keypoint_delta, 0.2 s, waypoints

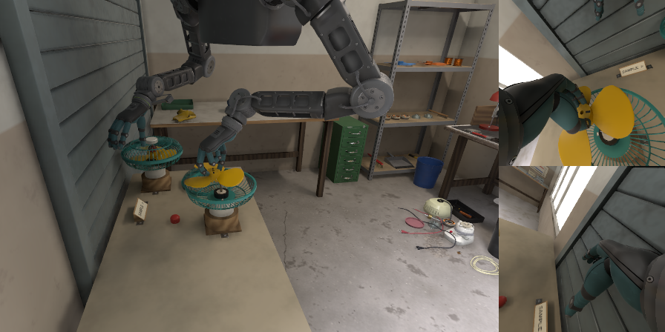R -377 335 887, -8 97 -25, -31 -26 -92, 96, tips 15 -12 123, 21 106 124, 4 106 125, -13 107 122. L -106 385 815, 0 100 -1, 81 0 58, 31, tips 15 -24 124, 23 -69 125, 5 -72 125, -10 -43 55. Base. Camera 608, 1 42 91, 100 -2 0

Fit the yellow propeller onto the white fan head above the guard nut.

R499499500502500500500501500 L516502527489500491512500508t501467487i498516495m500519493r500501501 B500501499
